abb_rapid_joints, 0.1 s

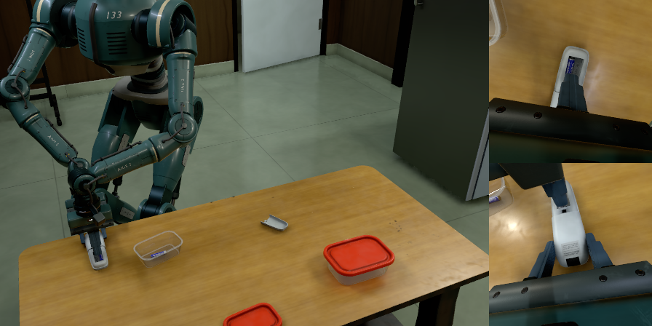R joints 61 -3 -127 67 2 -30 -81, 453 128 517, 50 50 -70, 71 -71 0, 49. L joints 37 20 -51 68 33 -81 -100, 507 185 530, 9 9 -99, 71 -70 0, 0. Torso joints 248. Base. Camera 1299 964 1385, -80 -34 -50, -38 92 -2
T_ROB_R: MoveAbsJ [61.5,-3.0,-127.3,66.8,2.2,-30.3,-81.4], vmax, fine, tool0;
T_ROB_R: g_MoveTo 49.3;
T_ROB_L: MoveAbsJ [36.7,19.9,-51.5,67.8,32.9,-81.0,-99.7], vmax, fine, tool0;
T_ROB_L: g_MoveTo 0.0;
Set_torso [248.5];
Set_base [0.0,0.0,0.0];

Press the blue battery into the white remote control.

T_ROB_R: MoveAbsJ [61.6,-2.9,-127.4,67.2,2.5,-30.3,-81.5], vmax, fine, tool0;
T_ROB_R: g_MoveTo 39.0;
T_ROB_L: MoveAbsJ [36.7,20.7,-51.3,70.4,32.9,-82.6,-98.8], vmax, fine, tool0;
T_ROB_L: g_MoveTo 2.3;
